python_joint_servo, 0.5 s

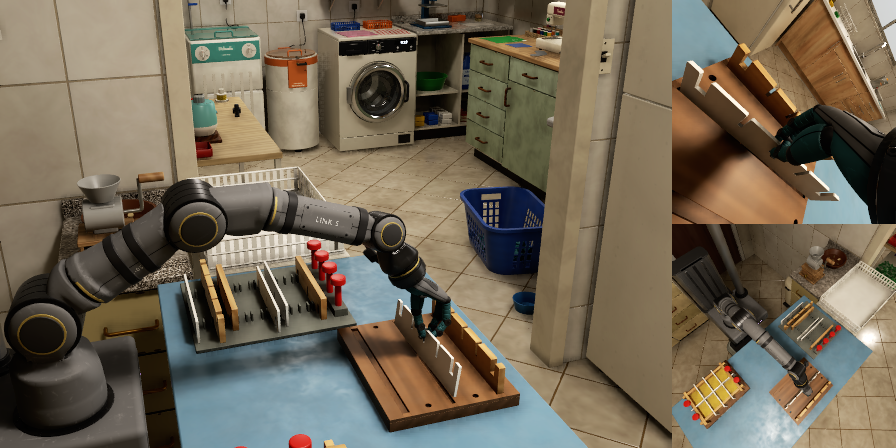R joints 5 52 10 59 -22 41 14, 668 -11 77, -13 -9 -99, 99 -8 -13, 1, tips 12 33 105, 20 47 105, 5 48 105. Torso joints 578. Base. Camera 190 -1015 752, 28 88 -39, 95 -31 -2
arm.servo_j([0.091, 0.902, 0.175, 1.038, -0.385, 0.721, 0.252])
arm.gripper.move(0.001)
arm.move_thumb(0.012, 0.033, 0.105)
arm.move_index(0.020, 0.047, 0.105)
arm.move_middle(0.005, 0.048, 0.105)
torso.move(0.578)
base.move(0.000, 0.000, 0.000)

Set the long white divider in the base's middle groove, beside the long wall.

arm.servo_j([0.129, 0.777, 0.166, 1.332, -0.398, 0.394, 0.284])
arm.gripper.move(0.000)
arm.move_thumb(0.013, 0.038, 0.103)
arm.move_index(0.020, 0.045, 0.105)
arm.move_middle(0.005, 0.046, 0.105)
